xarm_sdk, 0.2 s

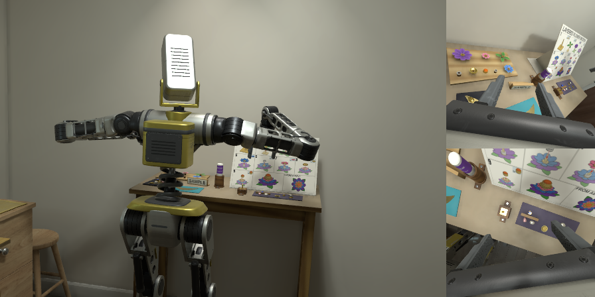R 383 -298 189, 21 14 -97, 53 -85 -1, 110. L 409 170 187, 69 -60 -40, -53 -80 29, 60. Base. Camera -1604 -521 492, 97 20 -14, 21 -98 5
right.set_servo_cartesian([383.5, -297.6, 189.3, -179.4, -14.7, 32.0])
right.set_gripper_position(850)
left.set_servo_cartesian([409.2, 169.7, 186.9, 144.5, -60.3, -1.6])
left.set_gripper_position(461)
base.move(0.0, 0.0, 0.0)

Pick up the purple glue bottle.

right.set_servo_cartesian([381.3, -309.0, 184.3, -180.9, -13.9, 29.9])
left.set_servo_cartesian([411.3, 161.8, 184.0, 146.6, -60.0, -3.5])
